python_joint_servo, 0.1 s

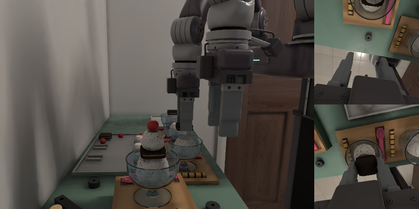R joints -49 44 30 71 -1 35 49, 359 154 126, 0 -1 -100, 1 -100 1, 42. L joints 29 8 50 102 1 19 -28, 323 333 172, 1 0 -100, 1 -100 0, 53. Torso joints 807. Base. Camera 448 701 272, -3 -98 -18, -100 3 1
right.servo_j([-0.855, 0.772, 0.529, 1.241, -0.011, 0.605, 0.854])
right.gripper.move(0.042)
left.servo_j([0.498, 0.140, 0.881, 1.787, 0.012, 0.325, -0.496])
left.gripper.move(0.053)
torso.move(0.807)
base.move(0.000, 0.000, 0.000)

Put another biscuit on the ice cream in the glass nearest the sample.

right.servo_j([-0.870, 0.795, 0.526, 1.224, -0.012, 0.600, 0.877])
right.gripper.move(0.040)
left.servo_j([0.497, 0.140, 0.881, 1.787, 0.014, 0.325, -0.497])
